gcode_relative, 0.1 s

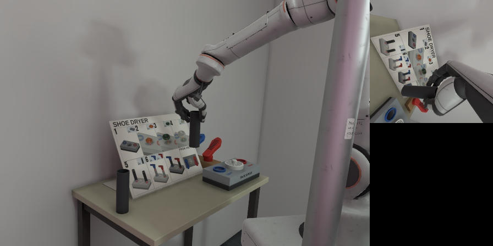R 625 210 294, 45 -44 -78, 70 72 0, 34, tips 21 36 176, 34 92 178, 9 91 178, -14 61 80, -31 59 72. Camera -451 497 481, 96 -22 -19, -22 -97 6

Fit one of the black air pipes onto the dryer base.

G91 G1 X6.7 Y-20.0 Z-7.3 A0.2 B0.0 C-4.1 S19.3
